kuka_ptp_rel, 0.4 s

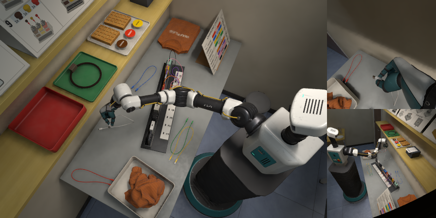R joints 32 62 80 53 -84 56, 492 -608 326, 23 41 -88, 55 -80 -23, 0, tips 17 36 125, 16 54 126, 6 44 66, -10 42 58, -21 41 53. Torso joints 441. Base. Camera 555 -106 1352, -29 -34 -89, -79 62 2

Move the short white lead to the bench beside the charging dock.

PTP_REL {A1 -1.56, A2 1.87, A3 6.86, A4 1.04, A5 -2.94, A6 -0.92}
SET_thumb({thumb_x -1.3, thumb_y 1.3, thumb_z 0.0})
SET_index({index_x 0.1, index_y 1.2, index_z 0.6})
